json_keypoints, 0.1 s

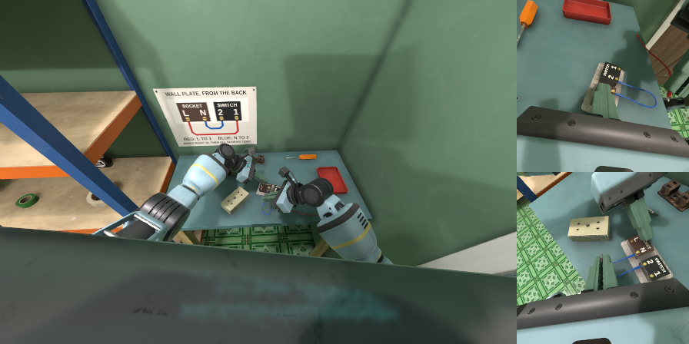R 436 7 892, 28 68 -68, 92 -39 -1, 4. L 541 22 859, -4 -79 -61, -100 5 1, 0. Base. Head 5 49. Camera 84 7 1441, 65 6 -75, 9 -100 0
{"right": {"points": [402.1, -74.3, 973.4, 425.0, 11.4, 891.7, 446.9, 2.1, 891.5]}, "left": {"points": [546.5, 116.7, 932.1, 531.2, 22.3, 859.0, 551.2, 21.3, 858.8]}, "base": [0.0, 0.0, 0.000], "head": [0.094, 0.856]}

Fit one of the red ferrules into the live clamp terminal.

{"right": {"points": [394.4, -44.4, 965.0, 440.1, 30.7, 882.6, 456.1, 18.2, 882.6]}, "left": {"points": [546.5, 116.8, 931.5, 530.9, 22.4, 858.3, 551.3, 21.4, 858.1]}, "base": [0.1, -0.1, 0.000]}
